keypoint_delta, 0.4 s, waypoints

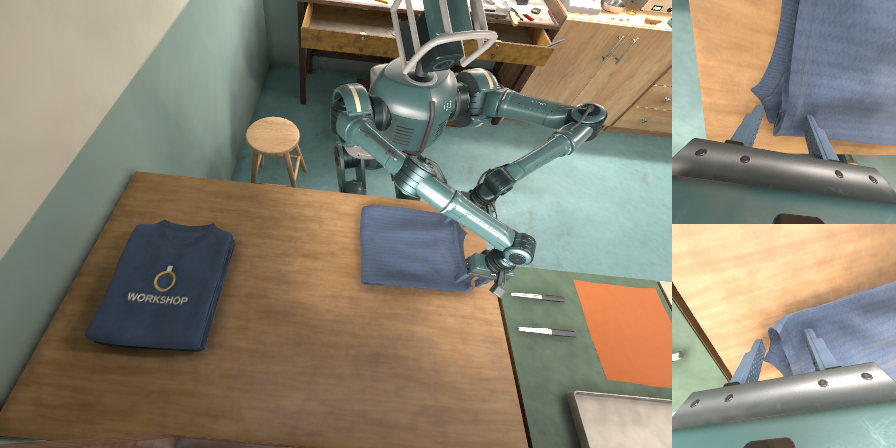R 445 836 353, -17 98 1, -98 -17 10, 56. L 452 834 560, -17 99 2, -98 -17 9, 56. Base. Camera 1663, 6 84 54, 100 -7 0

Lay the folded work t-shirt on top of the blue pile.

R499499501507501499498502498 L500500500495499500504501499 B500500500
